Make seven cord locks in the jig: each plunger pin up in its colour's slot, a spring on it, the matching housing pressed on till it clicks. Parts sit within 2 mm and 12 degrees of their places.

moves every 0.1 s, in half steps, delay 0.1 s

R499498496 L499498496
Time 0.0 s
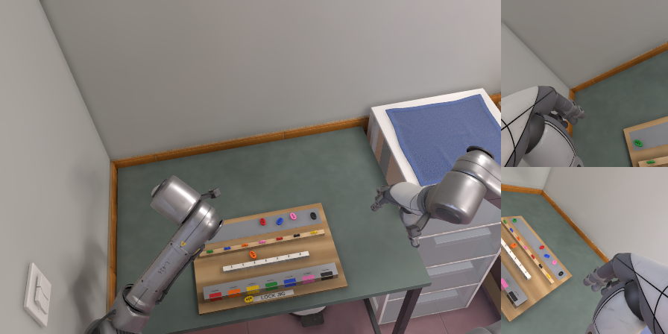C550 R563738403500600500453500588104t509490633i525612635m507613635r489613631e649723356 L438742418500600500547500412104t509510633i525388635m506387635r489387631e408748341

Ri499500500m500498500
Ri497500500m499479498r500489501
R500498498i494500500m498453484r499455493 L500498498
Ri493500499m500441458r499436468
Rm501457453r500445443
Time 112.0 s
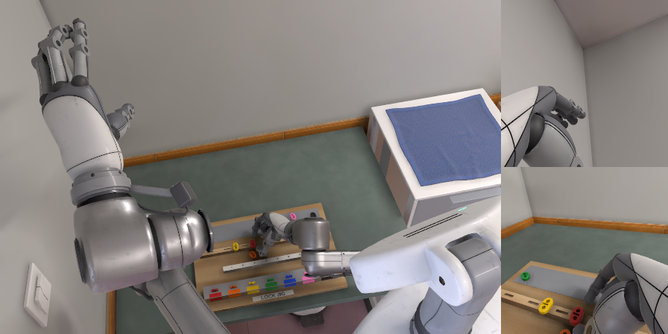C550 R480800433442581488479500598018t516527622i517574624m507547580r489544571e601768396 L446595370496517598537592486104t509510633i525388635m506387635r489387631e441685356

R496502494500512500500
R493502495500516500500
R493502495500516500500
R495500496502510501500
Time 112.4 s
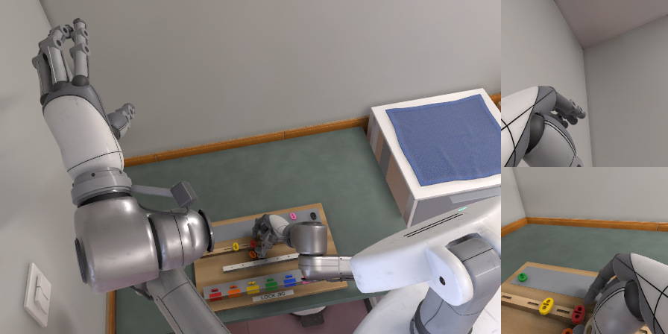C550 R479800433441581492488501599018t516527622i517574624m507547580r489544571e597771391 L446595370496517598537592486104t509510633i525388635m506387635r489387631e441685356

R497502497
R496504498500502500500
R496504498
R497502497t500502500i500498500
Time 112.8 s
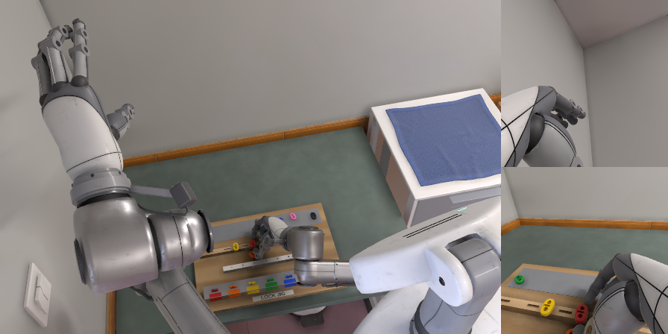C550 R478801433441581495491500600018t516527622i517574624m507547580r489544571e596772389 L446595370496517598537592486104t509510633i525388635m506387635r489387631e441685356

R499500497t501505500i501494500
R501500498
Rt501505500i501494500
Rt501505500i501494500
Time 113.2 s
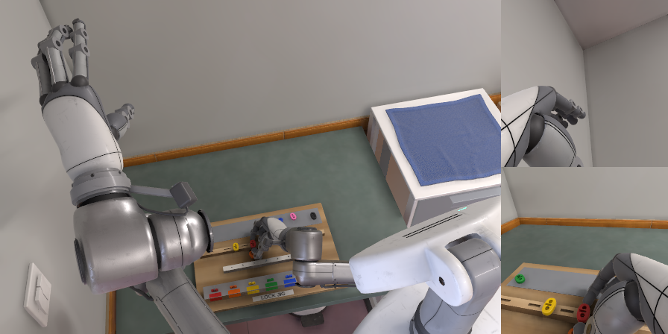C550 R478802433441581495491500600012t516531622i518569624m507547580r489544571e596772389 L446595370496517598537592486104t509510633i525388635m506387635r489387631e441685356

Rt500502499i500497499
Rt500505498i500495497m500500497r500500497
Rt500505498
Rt501507499i501494498m500500496r500500497
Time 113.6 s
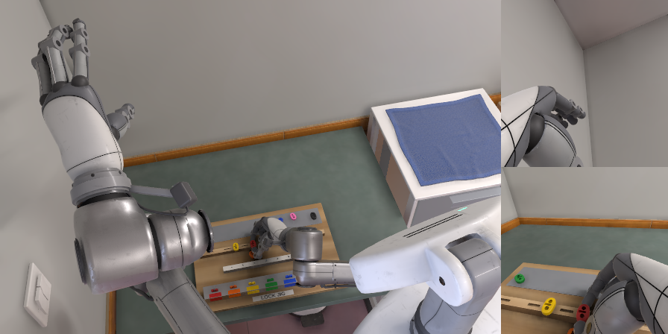C550 R478802433441581495491500600010t517532622i518568623m507547577r489544569e596772389 L446595370496517598537592486104t509510633i525388635m506387635r489387631e441685356

R501494498m500500497r500500497
R501488498
R499480497501498498500m500500497r500500497
R496476494502494494500
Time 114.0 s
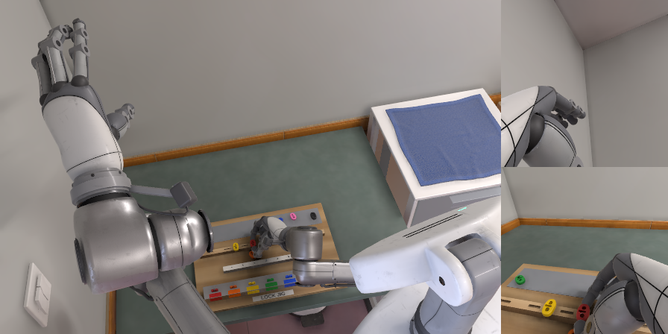C550 R478800432442581495491500600009t517533623i518568624m507547574r489544566e596772390 L446595370496517598537592486104t509510633i525388635m506387635r489387631e441685356

R486476486506482481500t500505498m500500497r500501497e480480548
R478478476509468467500t500505498m500500497e465468570
R465478464516454455500e443458582
R457478452525444445500t500505499m500501498r500501498e421450582
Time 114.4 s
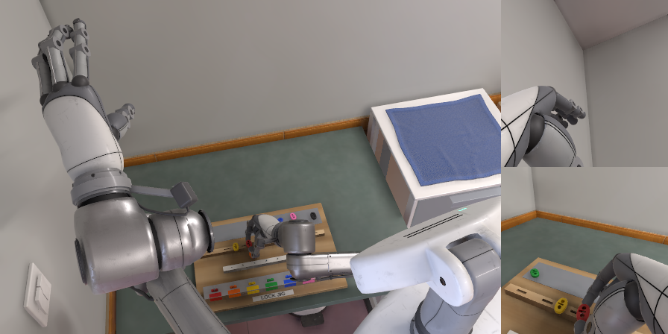C550 R473796427467594491465496594009t517532622i518568624m507547570r489545563e589766402 L446595370496517598537592486104t509510633i525388635m506387635r489387631e441685356

R455478447532440444500e410446573
R456478443539438447500e406446561
R457482441544436451500
R460488440550436458500
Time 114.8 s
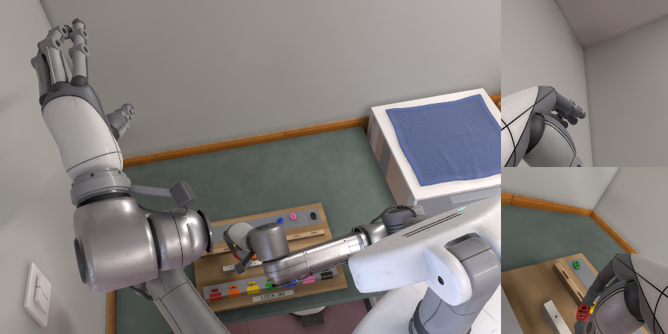C550 R466793417500599510430493571010t517532623i518568624m507548570r489545562e570756414 L446595370496517598537592486104t509510633i525388635m506387635r489387631e441685356

R462494439554436464500
R464500440558436470500
R467502439558434479500e443464511
R470504442560434486500e454466512
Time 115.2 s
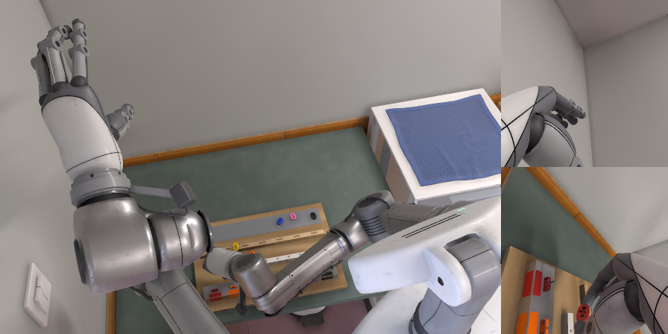C550 R459792407507585553404491527010t517532623i518568624m507548570r489545562e556748417 L446595370496517598537592486104t509510633i525388635m506387635r489387631e441685356

R474504446557440493500e464472509
R480506455549448496500e474478506
R489504469532464500500e484486507
R495502485516480502500
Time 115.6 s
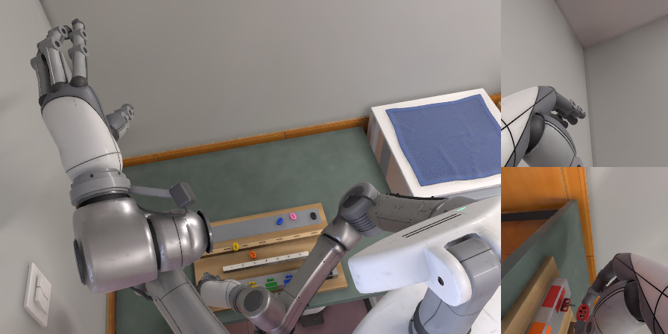C550 R453792398484559579401492486010t517532623i518568624m507548570r489545562e550744418 L446595370496517598537592486104t509510633i525388635m506387635r489387631e441685356

hold
R501498498500498500500
hold
hold
R500500500
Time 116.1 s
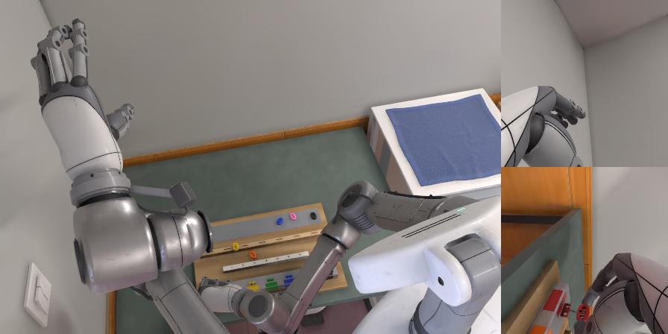C550 R453792398482558579402492484010t517532623i518568624m507548570r489545562e550743419 L446595370496517598537592486104t509510633i525388635m506387635r489387631e441685356

R500502500
R500502500499500497500
R500502500
R500504500t500506498
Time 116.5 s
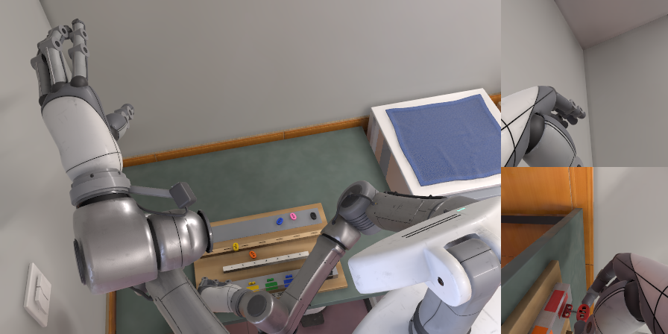C550 R452793398483559579402493484010t517532623i518568624m507548570r489545562e549743419 L446595370496517598537592486104t509510633i525388635m506387635r489387631e441685356

R500506500
R503508499
R503506499
R503506499
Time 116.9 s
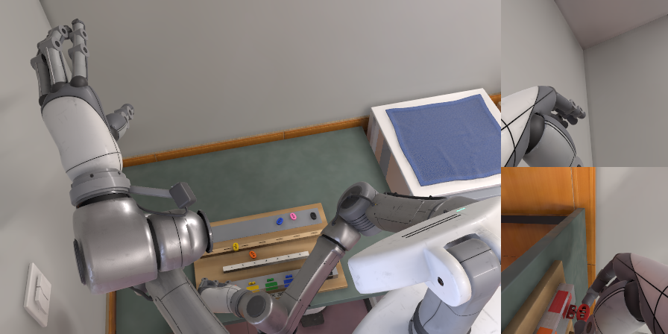C550 R452795398483559579402493484010t517532622i518568624m507548570r489545562e550744418 L446595370496517598537592486104t509510633i525388635m506387635r489387631e441685356

R501506498
R501504498t500505499
R503502499t500505499
Rt500506499
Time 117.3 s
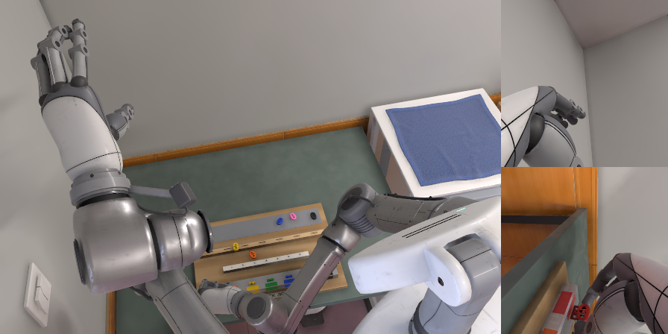C550 R452796398483559579402493484010t517532622i518568624m507548570r489545562e550745418 L446595370496517598537592486104t509510633i525388635m506387635r489387631e441685356

R503500499t500506498
Rt500506498
Rt500506498
Rt500505499
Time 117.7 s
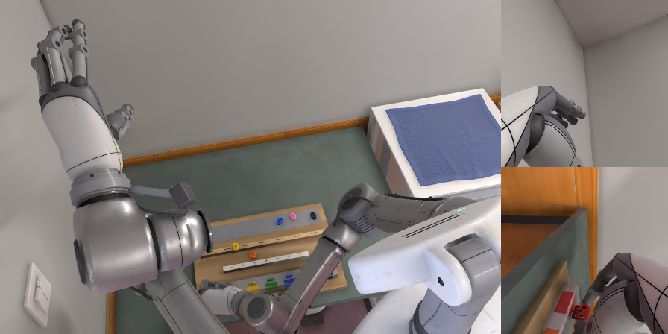C550 R452796398483559579402493484010t517532622i518568624m507548570r489545562e550745418 L446595370496517598537592486104t509510633i525388635m506387635r489387631e441685356

Rt500504499i501495498
Rt500501500i500498500
Rt500499500i500501500
hold
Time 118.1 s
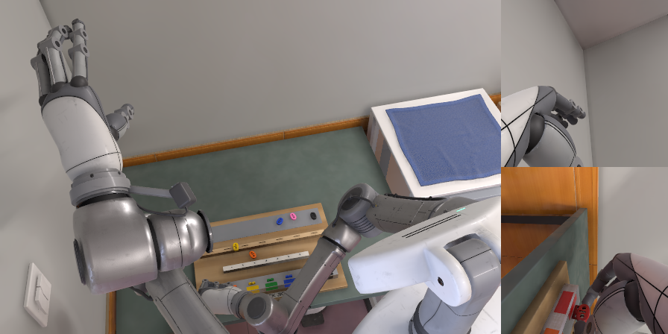C550 R452796398483559579402493484011t516531623i518568625m507548570r489545562e550745418 L446595370496517598537592486104t509510633i525388635m506387635r489387631e441685356

Rt500499500i500501500
Ri500501500
Rt500497500i500503500
hold
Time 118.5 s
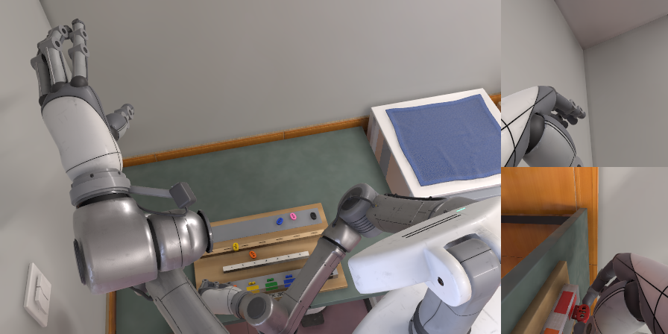C550 R452796398483559579402493484013t516530623i518570625m507548570r489545562e550745418 L446595370496517598537592486104t509510633i525388635m506387635r489387631e441685356

Ri500503499m500500502r500499502
Rt500500499m500499506r500499505
Rt500501500m500499508r500499506
R501494498r500499506
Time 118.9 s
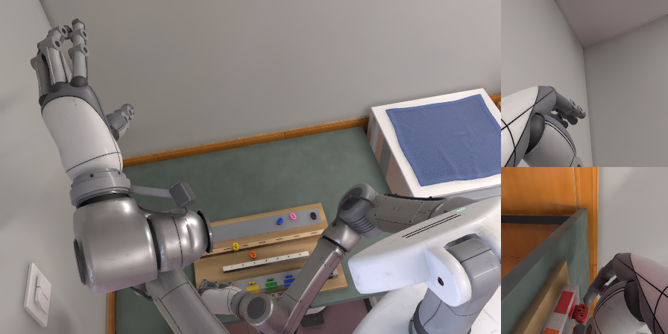C550 R452796398483559579402493484016t516529622i518573624m507547575r489544566e550745418 L446595370496517598537592486104t509510633i525388635m506387635r489387631e441685356

R501488498i500499500m500500505r500499505
R502480501496500498500
R502476501490500498500t501502500r500500502
R500480504469500496500t501505500i500496500e515478528
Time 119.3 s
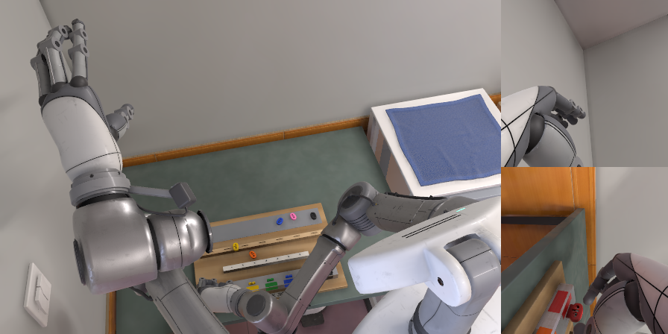C550 R452793398484562577401494484015t516529622i518572624m507547580r489543571e550743419 L446595370496517598537592486104t509510633i525388635m506387635r489387631e441685356

R501484507447500491500t501505500i500495500e525470540
R502486512428498486500t501505500i500495500e533458550
R501486513417496481500t501505500i501495500e536448556
R501486513417496481500t501505500i501495500e527440554
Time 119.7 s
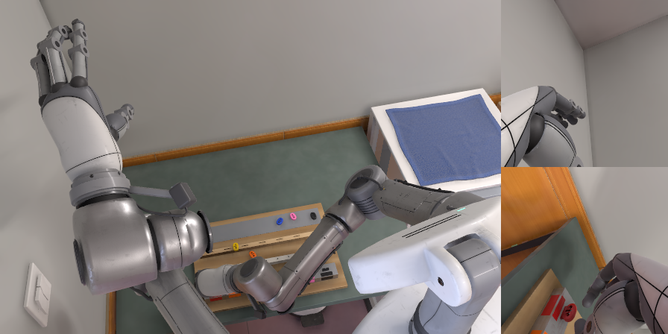C550 R453792399491591540401497485006t517535622i518567624m507547580r489544571e556735429 L446595370496517598537592486104t509510633i525388635m506387635r489387631e441685356

R500488511427496483500t501505500i501495500
R500492506449496488500t501505500i500495500
R498494504471498492500t501505500i500495500
R500496500486500497500t501505500i500495500
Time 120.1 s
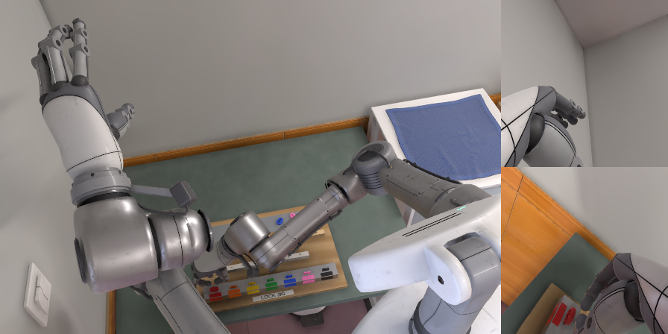C550 R453791399500600502401500484000t518542622i519561624m507547580r489544571e558726436 L446595370496517598537592486104t509510633i525388635m506387635r489387631e441685356

Rt501505500i501495500
Rt500501500i500499500
Rt500507498i501493497m500500499r500500499
Rt501508497i501492496m500500496r500500497
R503502499t502514494i503486493
R502504496t501509496i502491495m500500496r500500497
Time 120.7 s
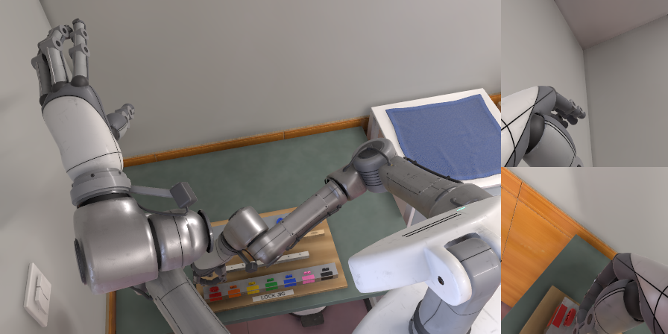C550 R453791399500600500401500484000t519546622i519557624m507547577r489544569e559726436 L446595370496517598537592486104t509510633i525388635m506387635r489387631e441685356

R502508494t501502499i501498499m500500497r500500497
R503510493m500500497r500500497
R503508493t500501499m500500497r500500497
R502504494i500498498r500501498
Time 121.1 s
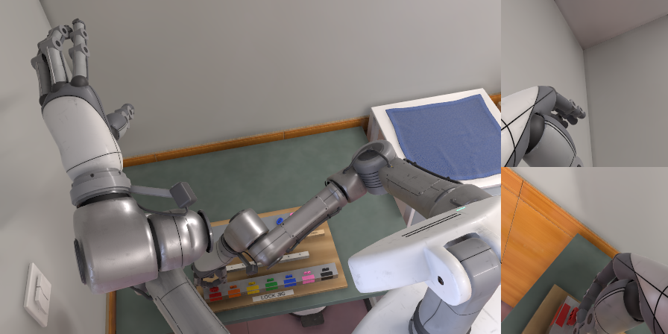C550 R453793398500600500401500484000t519545622i520558624m507547573r489544565e559727435 L446595370496517598537592486104t509510633i525388635m506387635r489387631e441685356

R502504496m499500500r500501499
R503506499r500501500
R503508499m500500501
R503508499r500500501
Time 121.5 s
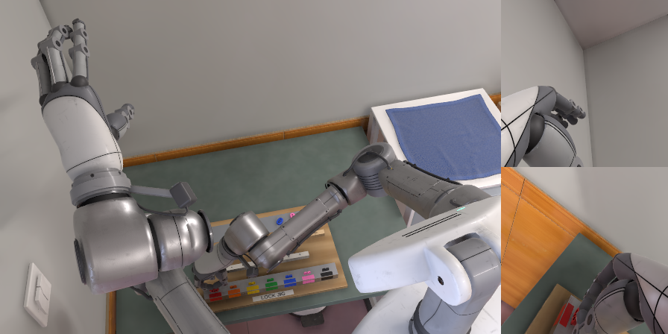C550 R453794398500600500401500484000t519545622i520558623m507547573r489545564e559728434 L446595370496517598537592486104t509510633i525388635m506387635r489387631e441685356

R503512499t501506498i501495498m500500501
R502514501t503514494i503487493
R502518501t504521490i504480489m500501498r500501498
R504520500t504521490m500500497r500501497
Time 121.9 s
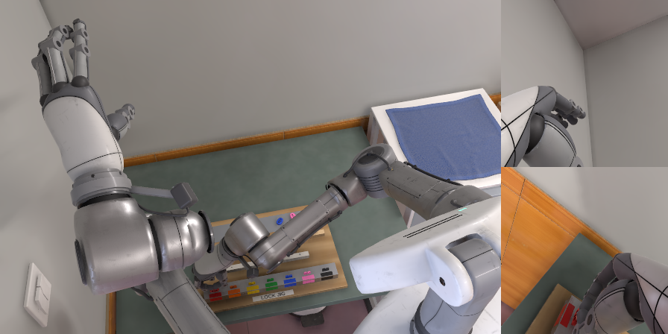C550 R453795398499600500401499484000t519546621i520557621m507547573r489545565e558729434 L446595370496517598537592486104t509510633i525388635m506387635r489387631e441685356

R504522500m500500497
R506526500t504519492i504483491m500501497r500501498
Rt502517494i503485493m500501498
Rt502518494
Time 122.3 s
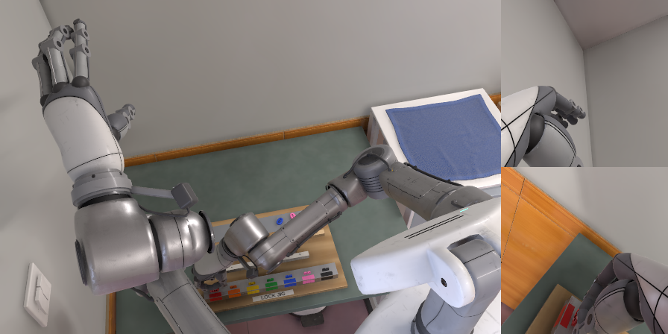C550 R453795398499600500401499484000t519546620i520555621m507548569r489546562e558729434 L446595370496517598537592486104t509510633i525388635m506387635r489387631e441685356

Rt502519493i503484492
Rt502520493
R506522500t502520492i503483491
R506516500t502521492i503482491r500500499
R506506500501500498500t502520491
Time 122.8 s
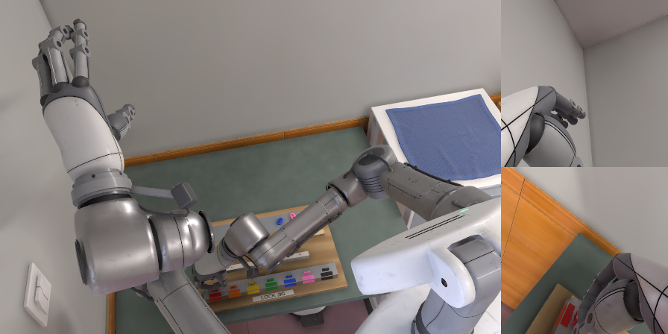C550 R453795398499600500401499484000t519547621i520556621m507548569r489546561e558729434 L446595370496517598537592486104t509510633i525388635m506387635r489387631e441685356

R506492502503500499500t501514495i502487494m500500502r500499502
R509478504508502501500t500501499i500499499m500499507r500498507
R520478510526504504500t499493500i499507501m500499509
R531488519545506506500t499492500i499507501m500499508r500499506
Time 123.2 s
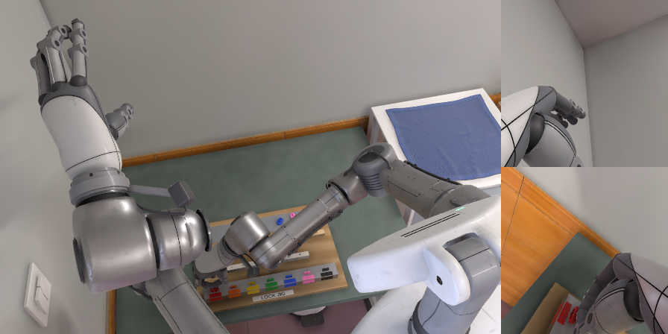C550 R454792400499600508401500485000t519544621i520558622m507547575r489544567e560729435 L445595371496517598537592486104t509510633i525388635m506387635r489387631e441685356

R543502528564510507500m500500506r500499505e512528486
R548508537579514508500m500500502e506536479
R551512540586514507500m500500501e499540471
R550514542586514505500e489538468
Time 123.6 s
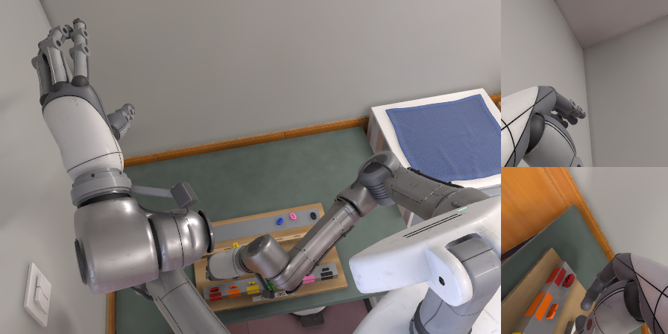C550 R464793409497583556400500494001t518538622i519563624m507547580r489543571e563736431 L446595370496517598537592486104t509510633i525388635m506387635r489387631e441685356

R544514535575512502500e484532470
R534514527560510501500e485526474
R522512515537506500500
R510510506517502500500
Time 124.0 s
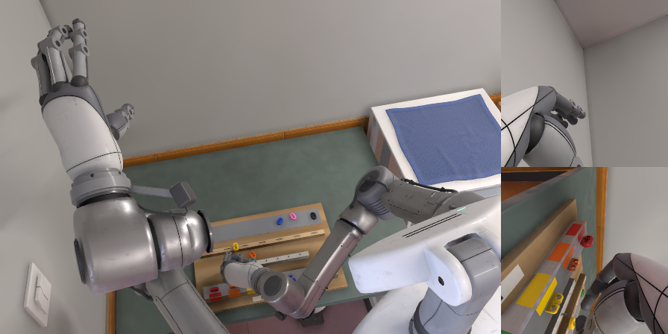C550 R471795417500552585400500501001t518538622i519563624m507547580r489543571e561741426 L446595370496517598537592486104t509510633i525388635m506387635r489387631e441685356

R504506502
R502504501503502499500
hold
R501500498
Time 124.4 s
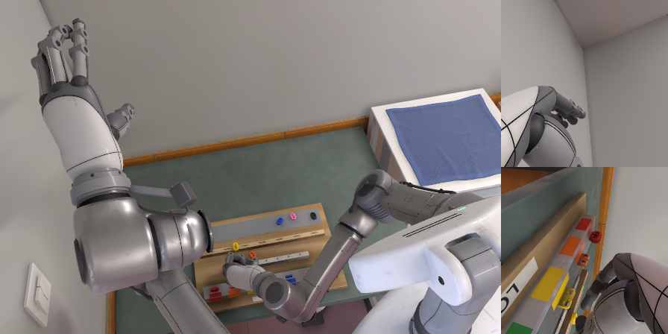C550 R471796417501550587400500501001t518538622i519563624m507547580r489543571e560742425 L446595370496517598537592486104t509510633i525388635m506387635r489387631e441685356

hold
hold
R501502498
R501506498
R501508498
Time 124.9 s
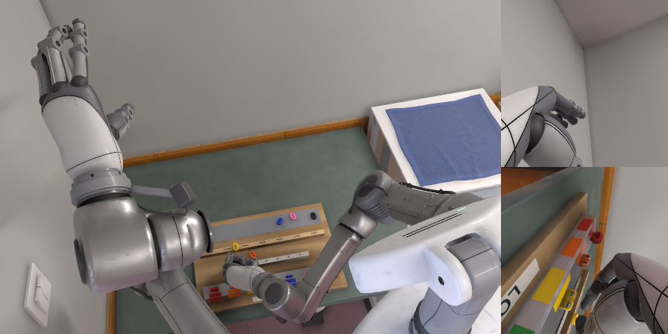C550 R471796417501550587400500501001t518538622i519563624m507547580r489543571e560742425 L446595370496517598537592486104t509510633i525388635m506387635r489387631e441685356

R501506498
R503506499
R503508499
R501506498
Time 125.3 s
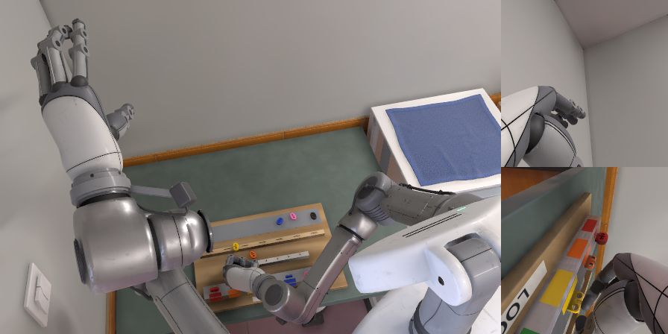C550 R471798417501550587400500501001t518538622i519563624m507547580r489543571e560743424 L446595370496517598537592486104t509510633i525388635m506387635r489387631e441685356

R501504498
R501502498
R501502498
hold
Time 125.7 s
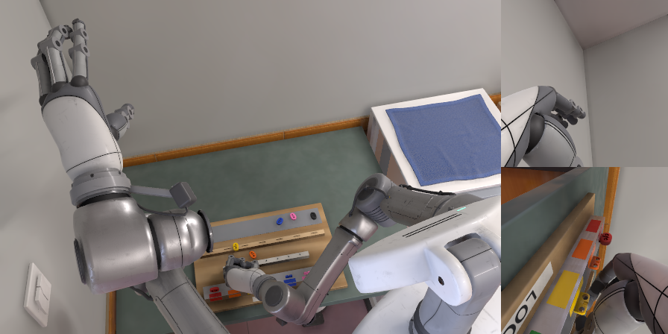C550 R471799417501550587400500501001t518538622i519563624m507547580r489543571e560744424 L446595370496517598537592486104t509510633i525388635m506387635r489387631e441685356

hold
Rt500501500i500499500
Rt500504500i500495500
hold
Rt501504500i501495500
Rt501504501i501495500
